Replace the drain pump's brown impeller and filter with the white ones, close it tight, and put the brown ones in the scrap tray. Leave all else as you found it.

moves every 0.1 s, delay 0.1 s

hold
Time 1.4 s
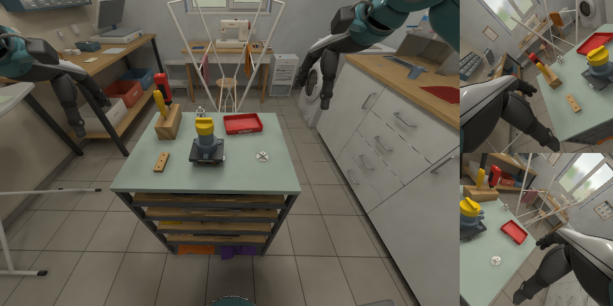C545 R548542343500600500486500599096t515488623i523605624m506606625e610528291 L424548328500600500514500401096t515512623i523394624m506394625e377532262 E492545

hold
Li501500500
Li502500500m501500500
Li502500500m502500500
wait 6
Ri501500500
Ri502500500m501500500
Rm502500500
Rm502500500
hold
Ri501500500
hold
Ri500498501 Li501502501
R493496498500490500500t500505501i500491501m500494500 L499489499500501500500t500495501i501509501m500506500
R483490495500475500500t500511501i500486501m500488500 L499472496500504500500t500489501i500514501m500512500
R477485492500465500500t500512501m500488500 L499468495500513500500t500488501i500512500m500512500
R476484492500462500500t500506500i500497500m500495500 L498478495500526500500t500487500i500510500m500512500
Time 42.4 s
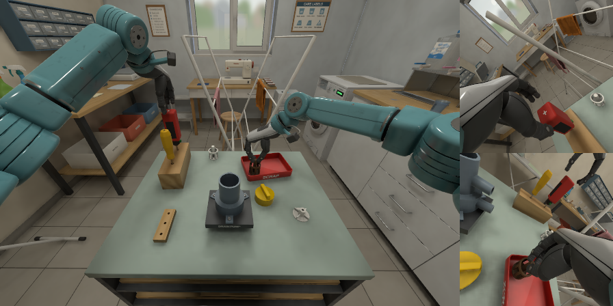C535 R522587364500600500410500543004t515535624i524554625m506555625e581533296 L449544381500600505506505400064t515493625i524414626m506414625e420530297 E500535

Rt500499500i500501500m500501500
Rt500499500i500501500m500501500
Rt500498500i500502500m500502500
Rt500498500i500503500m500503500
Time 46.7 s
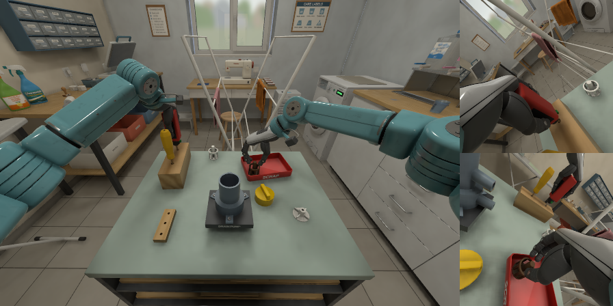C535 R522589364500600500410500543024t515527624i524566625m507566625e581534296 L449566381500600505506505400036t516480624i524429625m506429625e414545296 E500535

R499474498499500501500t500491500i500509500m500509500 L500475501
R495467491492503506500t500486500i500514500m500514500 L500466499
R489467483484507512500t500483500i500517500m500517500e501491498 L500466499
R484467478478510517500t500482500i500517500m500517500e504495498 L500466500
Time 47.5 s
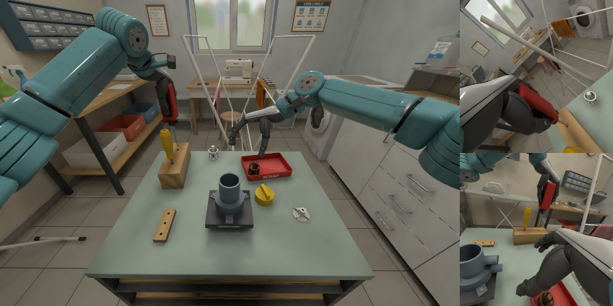C535 R511564350464585462421494561085t515497624i524597625m507597626e584530294 L452544377501600505498505400036t516481624i524429625m506429625e418532297 E500535

R481472472475511520500e520523495 L529488456500520500500
R481472473474511520500e519526494 L530490455499521500500
R482474474476510518500e517526493 L530490455499521500500
R489484483485506512500e510518495 L530490455499521500500
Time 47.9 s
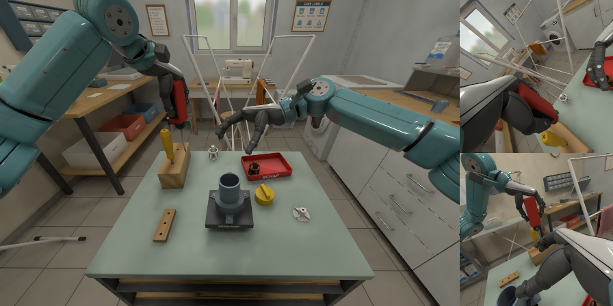C535 R501551337435552444434498575087t515495624i524598625m507598626e592539292 L464538358502600506468506405036t516481624i524429625m506429625e412535295 E500535

R496494493494502505500 L530490455499522500500
L530490455500522500500
L530491455500521500500
L530493455499522500500
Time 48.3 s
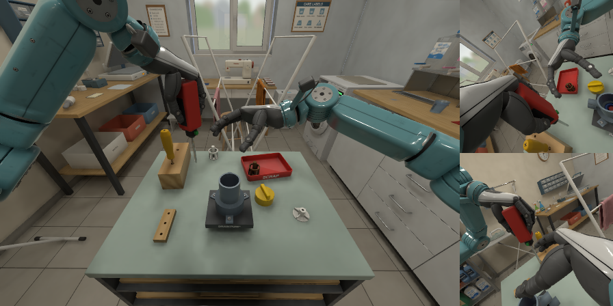C535 R499548334430542442437500577087t515495624i524598625m507598626e595544290 L477535340503600505441506420036t516481624i524429625m506429625e411536295 E500535

L528497458499522500500
L519514472499514500500
L510528487
L503523496
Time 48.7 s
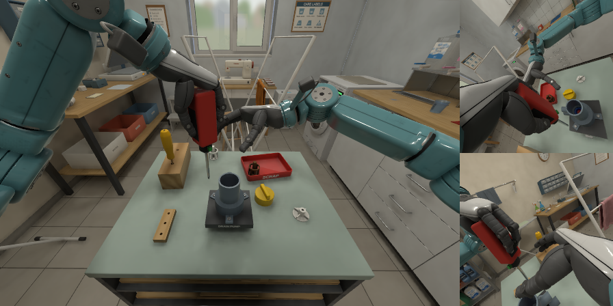C535 R499548334430542442436500577087t515495624i524598625m507598626e595544291 L487538325503600504423505436036t516481624i524429625m506429625e414538296 E500535

hold
hold
L500499500
hold
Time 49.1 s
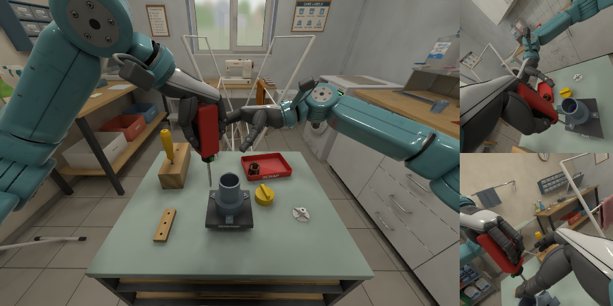C535 R499548334430542442436500577087t515495624i524598625m507598626e595544290 L487542324504600504423505436036t516481624i524429625m506429625e413542296 E500535

hold
hold
R490507491
R481514482
R478516478
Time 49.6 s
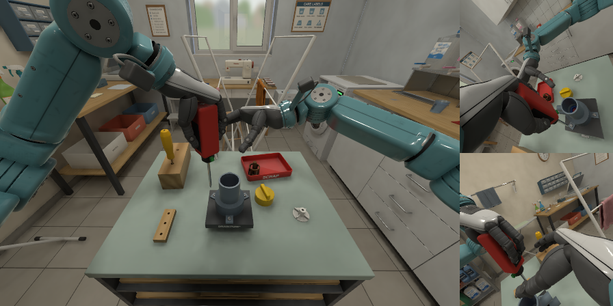C535 R497549333430542442436500577087t515495624i524598625m507598626e595544290 L487542325504600504423505436036t516481624i524429625m506429625e413542296 E500535

R481515479500499500500
R491509483
R501503487
R508501490
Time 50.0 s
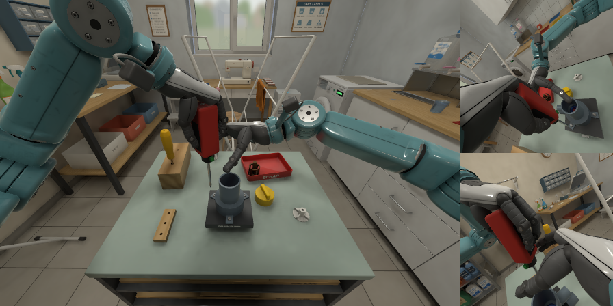C535 R490555324431542442436500577087t515495624i524598625m507598626e596547290 L487542325504600503423505436036t516481624i524429625m506429625e413542296 E500535

R508501491
R505500494
R501499499
R496498509
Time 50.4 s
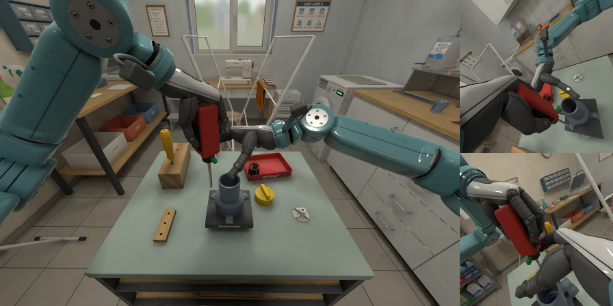C535 R493555321431542442436500577088t515495624i524600625m507598626e599547288 L487542324504600503423505436036t516480624i524429625m506429625e413542296 E500535

R494496519i499498501
R505491526i500499500e488495507
R518486527
R517488517i500501500
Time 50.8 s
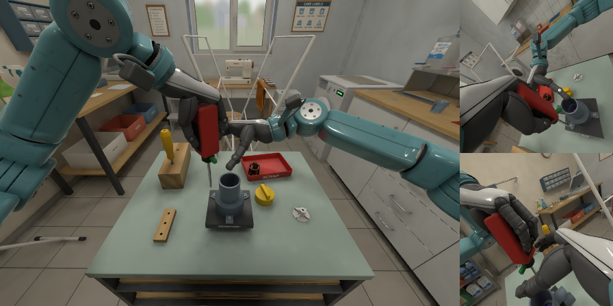C535 R493553328431542441436500576087t515495624i524598626m507598626e595546290 L487542325504600503423505436036t516481624i524429625m506429625e413542296 E500535

Ri500501500
hold
hold
hold
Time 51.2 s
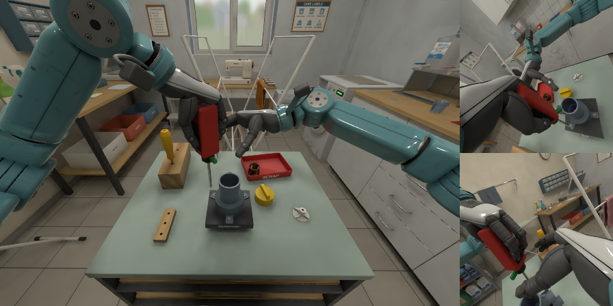C535 R497550332431542442436500577087t515495624i524598625m507598626e595545290 L487542325504600504423505436036t516481624i524429625m506429625e413542296 E500535

R520500499510496492500t500503500i500498500m500498500
R539500497520492485500t500508500i500492500m500492500 L500500500
R547499496524490482500t500501500i500499500m499500500 L504506502501495500500
R547501495525489481500t500505501i500498501m500498500e518478487 L507514504501491501500
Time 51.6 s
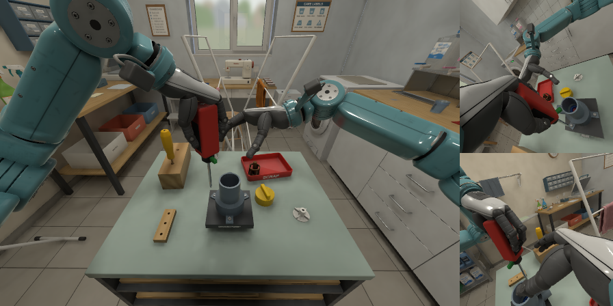C535 R505551332439557445431497573081t515499625i524595626m507595626e598542289 L487542325504600504423505436036t516480624i524429625m506429625e413542296 E500535

R546501495525489481500t500503500i500497500m500496500e519479485 L505517504
R546501495524489481500t500503500i500497500m500496500e519484484 L502515501500498500500
R546502494524490481500t500501499m500495499e520487482 L500509500
R546502494524490481500t500502500i500497500m500496500e522489478
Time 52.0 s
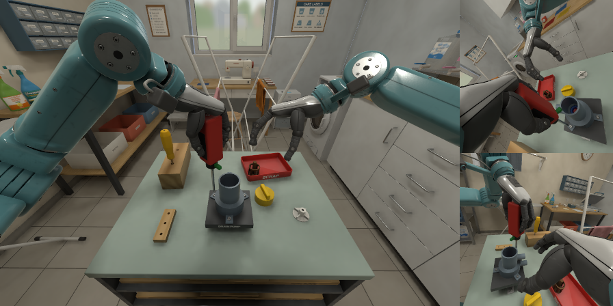C535 R526552330467587465420493559073t515503625i524591626m507591626e606534282 L489548326503600505429505430036t516480624i524429625m506429625e413545296 E500535

R546502493524489481500t500503500m500497500e521492478 L500499499
R543503494522490482500e520494477
R526503497514494488500i500501500m500499500e512498486
R509500499t500505500i500499500m500497500e504499495 Lt501474494i497514497m500512496
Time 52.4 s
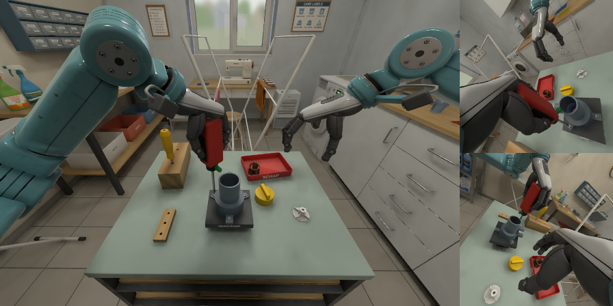C535 R547554329496600495411499545067t515505625i524588626m507587625e616530272 L489549326503600505429505430036t516481624i524429625m506429625e413546296 E500535

Rt500499500i500502500m500499500
Rt500503500i500499500m500498500
Rt500499500i500499500m500502500
hold
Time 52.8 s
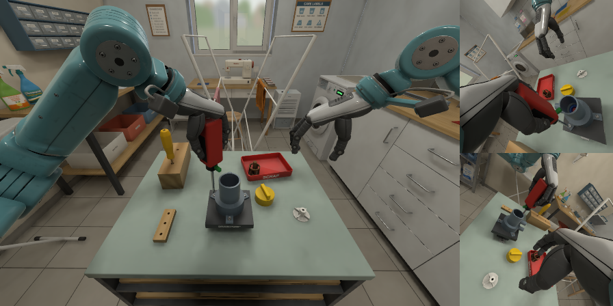C535 R549554329500600500410500543065t515507625i524589626m506586625e617530271 L489549326503600505429505430036t515481624i523429626m506429625e413546296 E500535

hold
hold
L501500499
L501501499499500500500
L501502499
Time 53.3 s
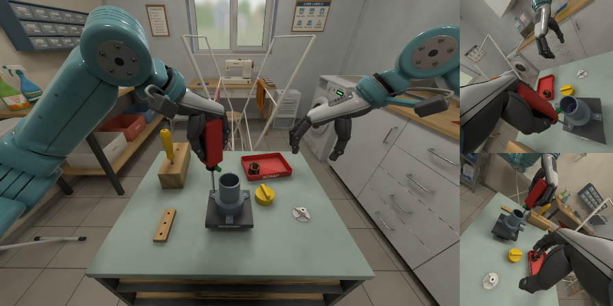C535 R549554329500600500410500543065t515507625i524588626m507587625e617530271 L489549326503600505429505430036t515481625i523429626m506429625e413546296 E500535

L500502500
L500504500
L500506500
L500508500
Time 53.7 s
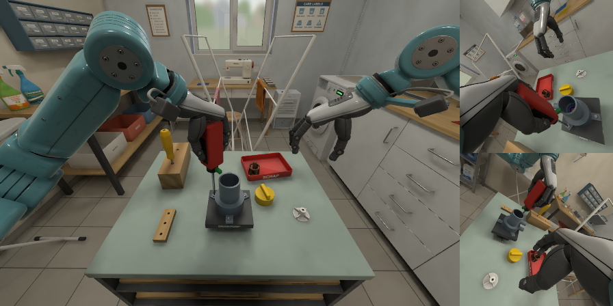C535 R549554329500600500410500543065t515507625i524588626m507587625e617530271 L489551326503600504429505430036t515480624i523429626m506429625e413547296 E500535

L500511500
L499511500499500500500
L499511501
hold
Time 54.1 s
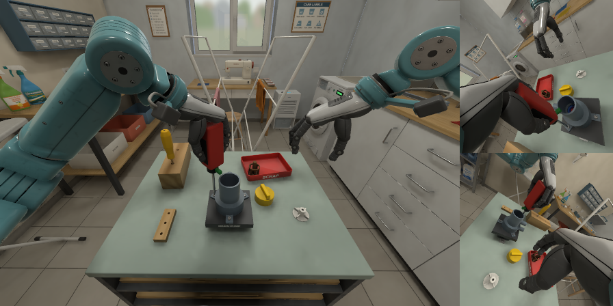C535 R549554329500600500410500543065t515507625i524588626m507587625e616530272 L489551326504600505429506430036t514480624i523430626m507429625e413548296 E500535

hold
hold
hold
hold
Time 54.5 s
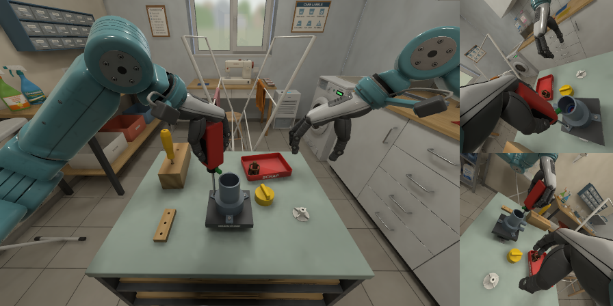C535 R549554329500600500410500543065t515507625i524588626m507587625e616530272 L489551326504600504429506430036t514480624i523430626m507429625e413547296 E500535

hold
hold
hold
hold
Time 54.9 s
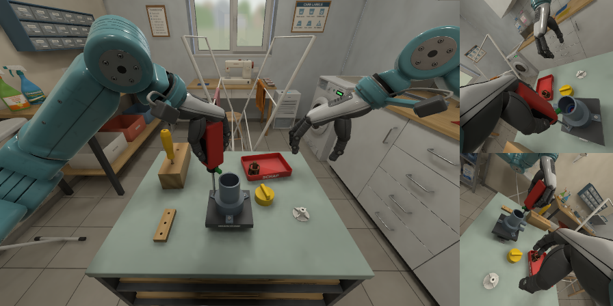C535 R549554329500600500410500543065t515507625i524588626m507587625e616530272 L489551326504600504429506430036t514480624i523430626m507429625e413547296 E500535

hold
hold
hold
hold
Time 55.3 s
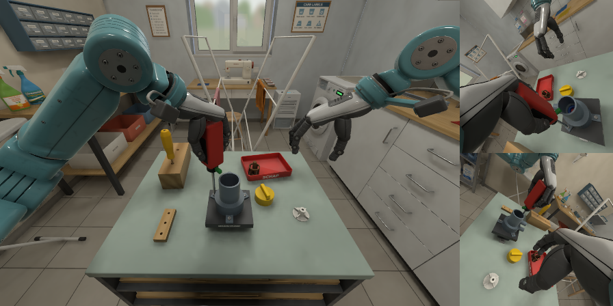C535 R549554329500600500410500543065t515507625i524588626m507587625e616530272 L489551326504600504429506430036t514480624i523430626m506429625e413547296 E500535

hold
hold
hold
hold
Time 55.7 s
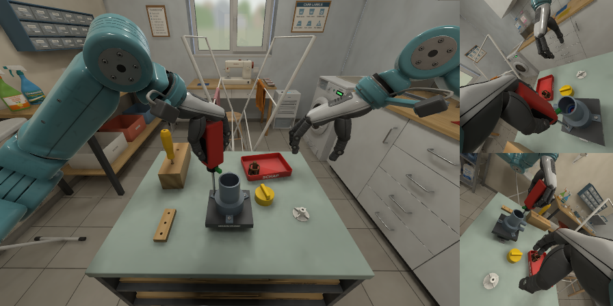C535 R549554329500600500410500543065t515507625i524588626m507587625e616530272 L489550326504600504429506430036t514480624i523430626m506429625e413547296 E500535

hold
hold
hold
hold
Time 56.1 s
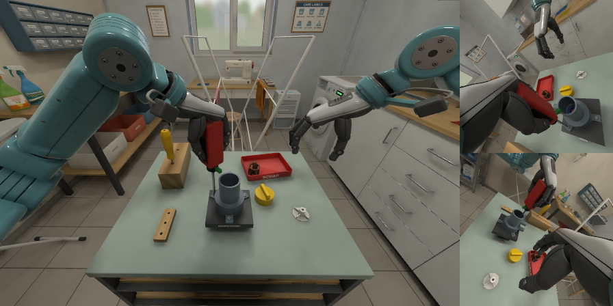C535 R549554329500600500410500543065t515507625i524588626m507587625e616530272 L489550326504600505429506430036t514480624i523430626m506429625e413547296 E500535

hold
hold
L499513501
L499509501
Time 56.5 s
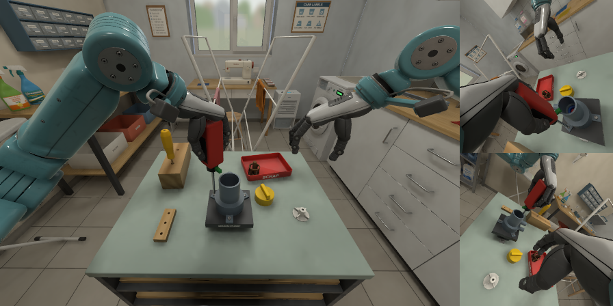C535 R549554329500600500410500543065t515507625i524588626m507587625e617530272 L489550326504600505429506430036t514480624i523430625m506429625e413547296 E500535

L499503501
L500497501
R500500500 L500492500
L500489500
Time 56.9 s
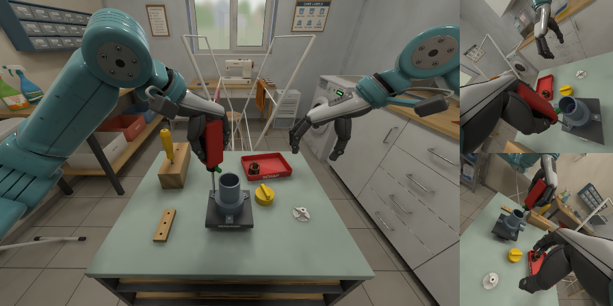C535 R549554329500600500410500543065t515507625i524588626m507587625e617530271 L489549325503600503429505430036t514480624i523430626m507429625e413546296 E500535

L499490498
L493494492
L487497483
L489499474
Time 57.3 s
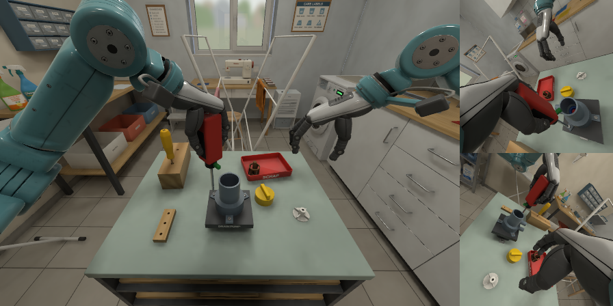C535 R549554329500600500410500543065t515507625i524588626m507587625e616530271 L488546324503600504429505430036t514481624i523430626m507429625e413544296 E500535

L498499468
L510499468
L520499473e510487504
L526500482e512480504
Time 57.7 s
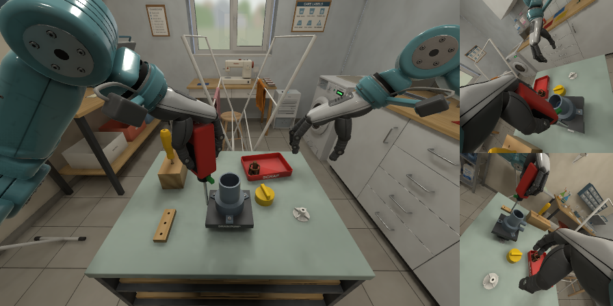C535 R549554329500600500410500543065t515507625i524588626m507587625e617530271 L487546312504600504429505430036t514481624i523430626m507429625e411544295 E500535

L527501491e516484505
L521505499
L515508503
L508506503
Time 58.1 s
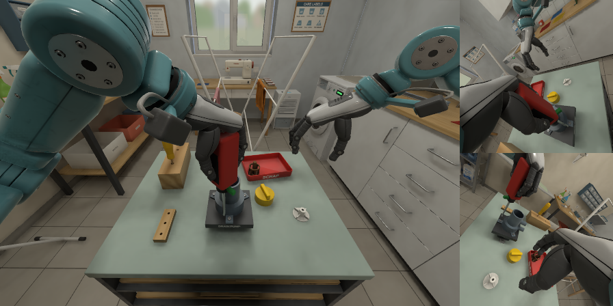C535 R549554329500600500410500543065t515507625i524588626m507587625e616530271 L497547307503600504429505430036t514481624i523430626m507429625e416539297 E500535

hold
hold
hold
hold
hold
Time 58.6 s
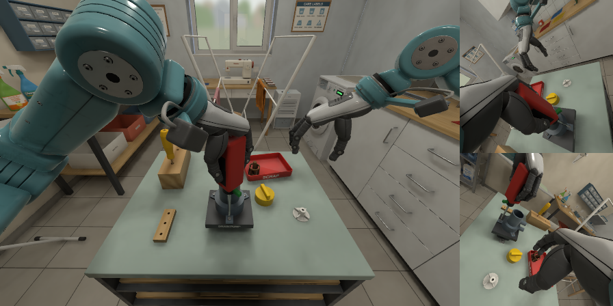C535 R549554329500600500410500543065t515507625i524588626m507587625e617530271 L499549308504600503429505430036t514481624i523430626m507429625e418540297 E500535

hold
L500503499
L500506499
L500507499
L500507499
L499509499
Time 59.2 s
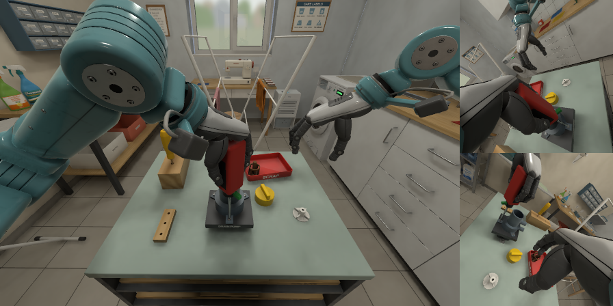C535 R549554329500600500410500543065t515507625i524588626m507587625e617530271 L499551307504600504429505430036t514481624i523430626m507429625e418541297 E500535

L499512500
L500512501
L500512501
hold
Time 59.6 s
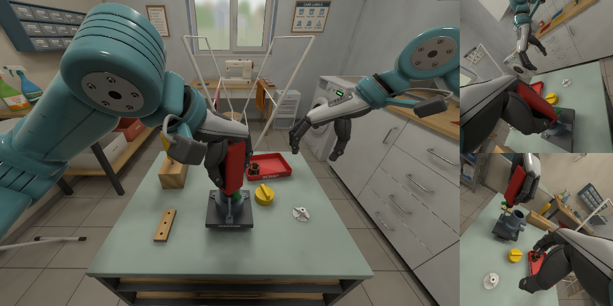C535 R549554329500600500410500543065t515507625i524588626m507587625e617530272 L499551308505600504429506430036t514481624i523430626m507429625e417542298 E500535

hold
hold
hold
hold
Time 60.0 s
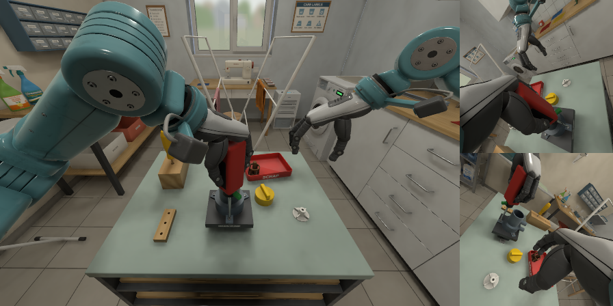C535 R549554329500600500410500543065t515507625i524588626m507587625e617530272 L499551308504600504429506430036t514481624i523430625m507429625e417542298 E500535

hold
hold
hold
hold
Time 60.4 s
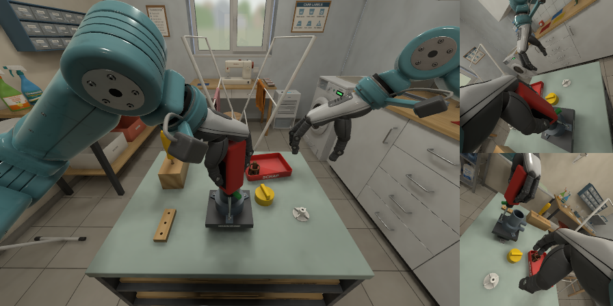C535 R549554329500600500410500543065t515507625i524588626m507587625e617530272 L499551308504600504429506430036t514481624i523430625m507429625e417541298 E500535

hold
hold
hold
hold
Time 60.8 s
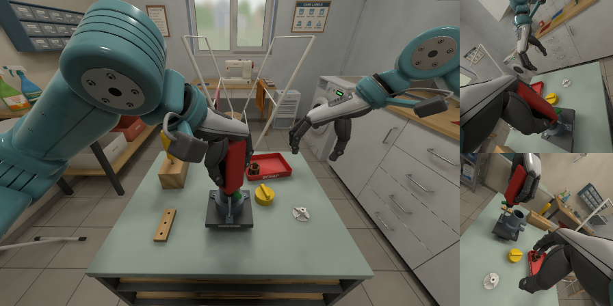C535 R549554329500600500410500543065t515507625i524588626m507587625e617530272 L499551308504600504429506430036t514481624i523430625m507429625e417541298 E500535

hold
hold
hold
hold
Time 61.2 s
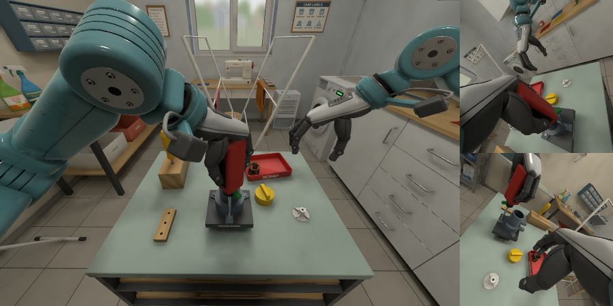C535 R549554329500600500410500543065t515507625i524588626m507587625e617530272 L499551308504600504429506430036t514481624i523430625m507429625e417541298 E500535

hold
hold
hold
hold
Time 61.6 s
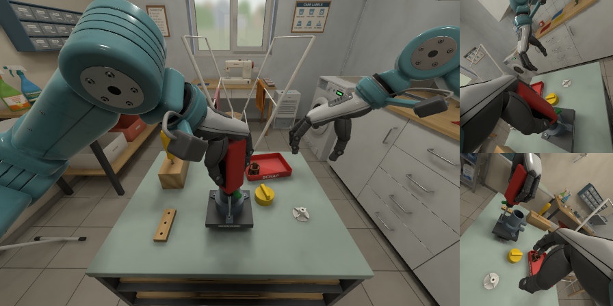C535 R549554329500600500410500543065t515507625i524588626m507587625e617530272 L499550308505600504429506430036t514481624i523430625m507429625e417541298 E500535

hold
hold
L499514501
L499509501
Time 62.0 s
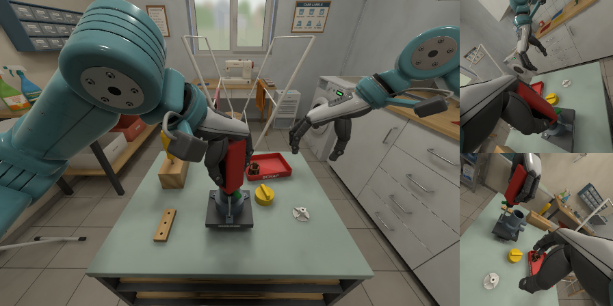C535 R549554329500600500410500543065t515507625i524588626m507587625e617530272 L499551308504600504429506430036t514481624i523430625m507429625e417541298 E500535

L499503501
L500497501
L500492500
L500489499
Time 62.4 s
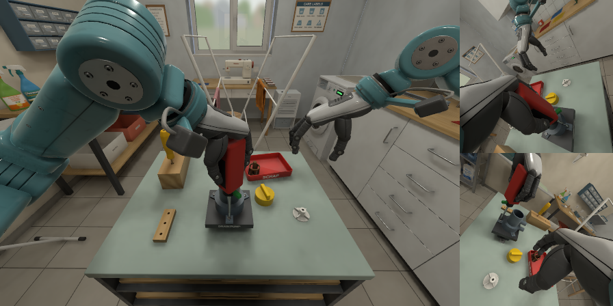C535 R549554329500600500410500543065t515507625i524588626m507587625e617530271 L499550307503600503429505430036t514481624i523430626m507429625e418540297 E500535

L502490499
L511494498
L522498499
L528500506
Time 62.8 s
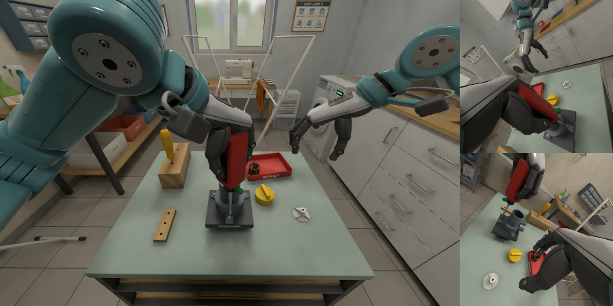C535 R549554329500600500410500543065t515507625i524588626m507587625e617530271 L501546307504600503429505430036t514481624i523430626m507429625e420538298 E500535

L529500515e520490503
L522499525e511485500
L513499531
L502499531
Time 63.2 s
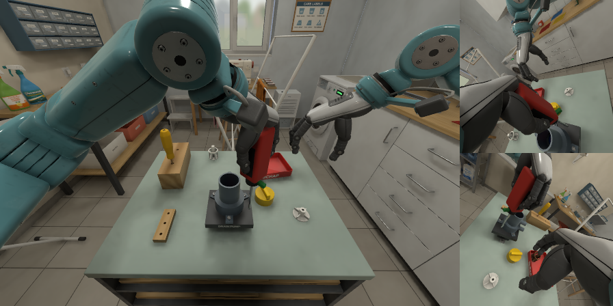C535 R549554329500600500410500543065t515507625i524588626m507587625e616530271 L512547313503600503429504430036t514481624i523430626m507429625e429533299 E500535

L494501527
L490504520
L490507512
L494505505
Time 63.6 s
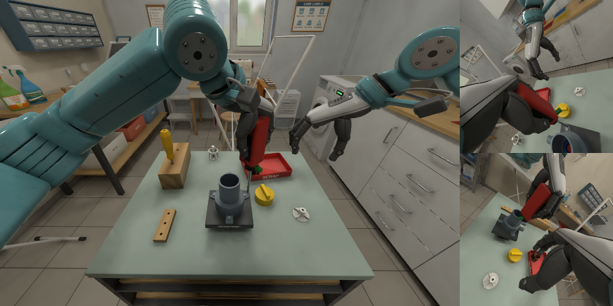C535 R549554329500600500410500543065t515507625i524588626m507587625e617530271 L511548324503600503429505430036t514481624i523430626m507429625e428535299 E500535

hold
L500500500
hold
hold
hold
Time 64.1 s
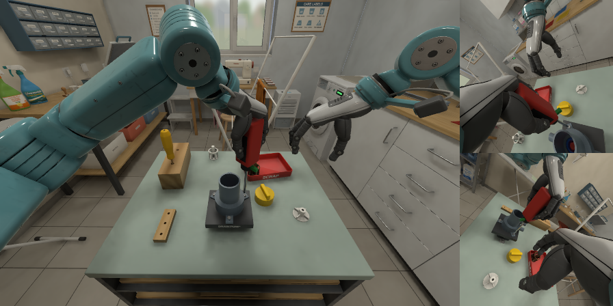C535 R549554329500600500410500543065t515507625i524588626m507587625e617530271 L510549326504600503429505430036t514481624i523430626m507429625e427536299 E500535

L500502499
L500505499
L500508499
L500508500
L500509500500500500500
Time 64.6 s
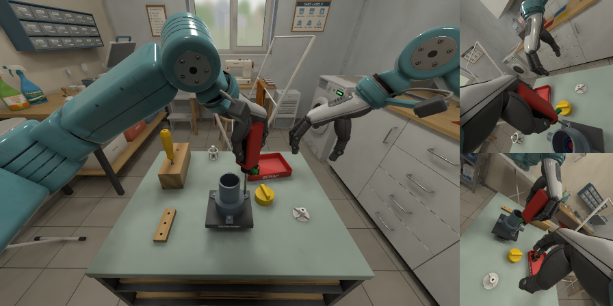C535 R549554329500600500410500543065t515507625i524588626m507587625e617530271 L510551325504600504429505430036t514480624i523430626m507429625e426537299 E500535

L500512500
L500513501
hold
hold
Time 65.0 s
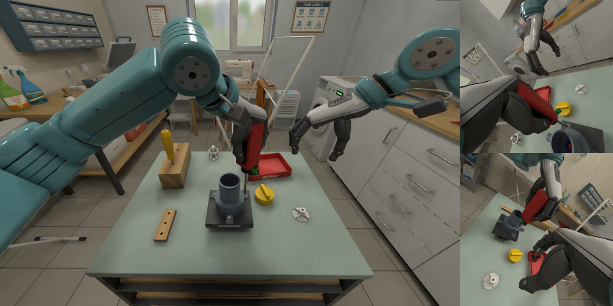C535 R549554329500600500410500543065t515507625i524588626m507587625e617530272 L510551326505600505429507430036t514481624i523430626m507429625e426538300 E500535

hold
hold
hold
hold
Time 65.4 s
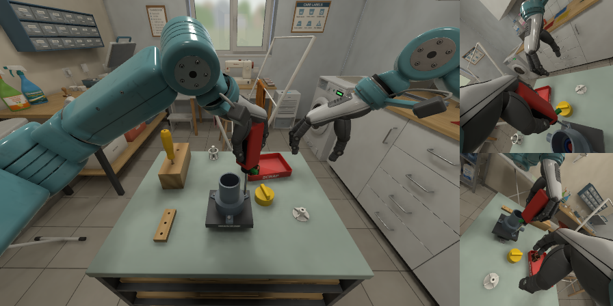C535 R549554329500600500410500543065t515507625i524588626m507587625e617530272 L510551326505600504429506430036t514481624i523430626m507429625e426538300 E500535

hold
hold
hold
hold
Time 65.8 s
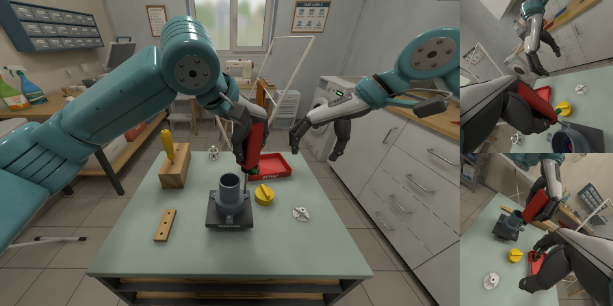C535 R549554329500600500410500543065t515507625i524588626m507587625e617530272 L510551326505600505429506430036t514481624i523430626m507429625e426538300 E500535

hold
hold
hold
hold
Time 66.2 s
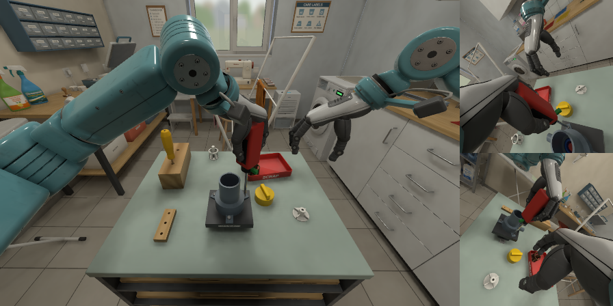C535 R549554329500600500410500543065t515507625i524588626m507587625e617530272 L510551326505600505429507430036t514481624i523430625m507429625e426538300 E500535

hold
hold
hold
hold
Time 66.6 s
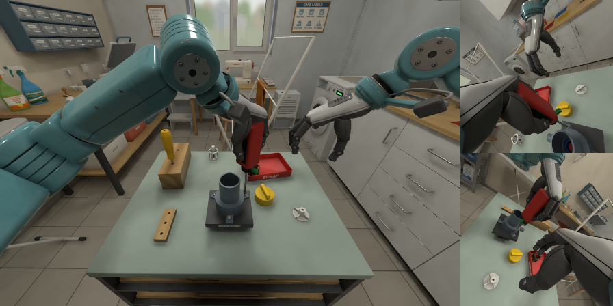C535 R549554329500600500410500543065t515507625i524588626m507587625e617530272 L510551326505600505429507430036t514481624i523430625m507429625e426538300 E500535

hold
hold
hold
hold
